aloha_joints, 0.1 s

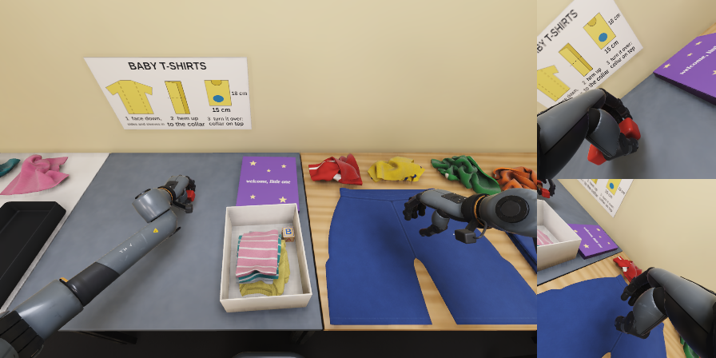R joints -17 35 28 117 -123 78 157, 427 -372 244, 0 -1 -100, 97 26 0, 30, tips 17 24 123, 26 70 125, 6 70 124, -15 70 121. L joints 13 43 -37 86 2 -30 54, 633 286 87, 27 -2 -96, -96 4 -27, 30, tips 16 -22 123, 25 -68 124, 6 -69 125, -14 -42 57. Torso joints 776. Base. Head 0 49. Camera 128 0 748, 66 0 -75, 0 -100 0
[0.222, 0.755, -0.650, 1.493, 0.034, -0.516, 0.946, 0.31, 0.016, -0.022, 0.123, 0.025, -0.068, 0.124, 0.006, -0.069, 0.125, -0.014, -0.042, 0.057, -0.297, 0.616, 0.494, 2.050, -2.145, 1.363, 2.734, 0.31, 0.017, 0.024, 0.123, 0.026, 0.070, 0.125, 0.006, 0.070, 0.124, -0.015, 0.070, 0.121, 0.776, 0.000, 0.000, 0.000, 0.002, 0.850]

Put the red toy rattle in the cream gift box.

[0.212, 0.866, -0.675, 1.621, 0.130, -0.507, 0.898, 0.15, 0.019, -0.043, 0.117, 0.025, -0.058, 0.122, 0.006, -0.058, 0.121, -0.013, -0.042, 0.057, -0.298, 0.616, 0.495, 2.051, -2.144, 1.363, 2.734, 0.31, 0.017, 0.024, 0.123, 0.026, 0.070, 0.124, 0.006, 0.071, 0.124, -0.015, 0.070, 0.121, 0.776, 0.000, 0.000, 0.000, 0.000, 0.850]
